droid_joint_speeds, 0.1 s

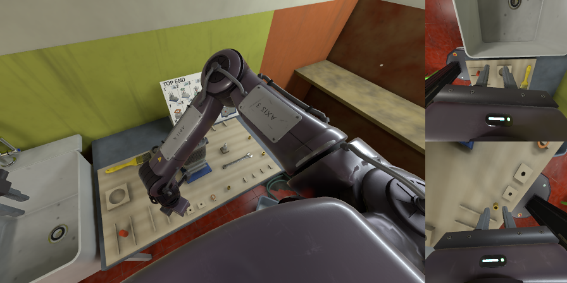R joints 96 0 -131 104 -49 -3 -113, 340 5 839, 0 0 -100, -83 -55 0, 28. L joints 132 57 -138 100 -75 19 29, 477 363 1053, 0 0 -100, 99 -13 0, 30. Torso joints 792. Base. Head -28 52. Camera 122 -32 1496, 54 -29 -79, -47 -88 0

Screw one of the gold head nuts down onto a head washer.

[-0.16, 0.03, 0.04, -0.11, -0.07, -0.07, -0.28, 0.75, 0.01, 0.00, 0.00, 0.00, -0.01, 0.01, 0.00, 0.73, -0.006, 0.000, 0.000, 0.00, 0.00, 0.00]
